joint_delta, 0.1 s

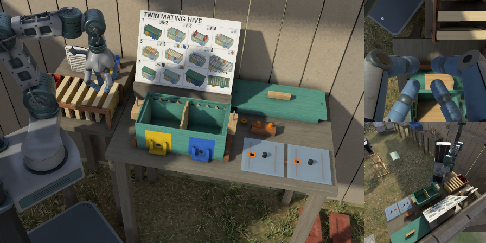R joints -60 85 -21 119 -1 82 -19, 350 49 261, 0 0 -100, 100 -8 0, 29, tips 0 -24 157, 24 0 157, 0 24 158, -24 0 157. Torso joints 575. Base. Camera -160 -1023 1223, 45 54 -70, 78 -62 2

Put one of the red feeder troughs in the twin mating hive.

R499494505495501500506501t500500500i501500500m500500500r500500500 B500500500
